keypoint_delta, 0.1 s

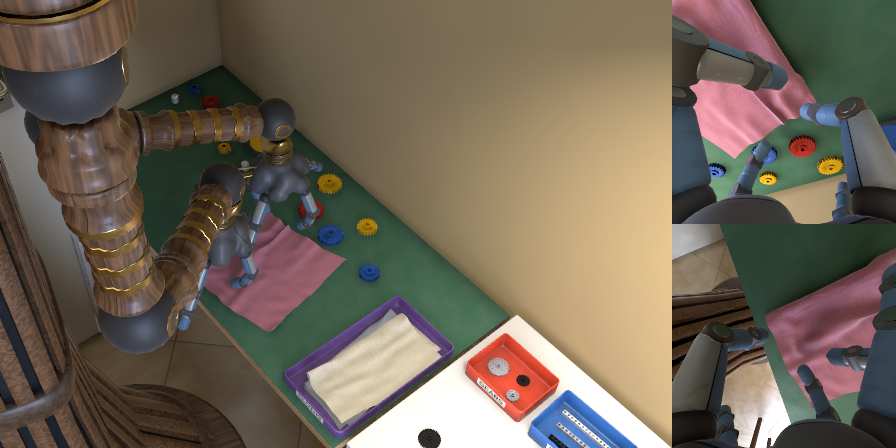R -204 1463 1142, -12 99 7, 93 13 -35, 68, tips 0 -44 179, 145 0 158, 0 44 179, -145 0 159. L -73 1466 1306, 4 100 2, -87 3 50, 68, tips 0 44 179, 146 0 158, 0 -43 179, -146 0 158. Base. Camera 2297, 2 75 66, 100 -3 0

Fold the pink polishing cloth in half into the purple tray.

R517499489503504497515499501t500500500i500500500m500501500r499500499 L513500484490495507490504507t500500500i500500500m500500500r500500500 B500500500
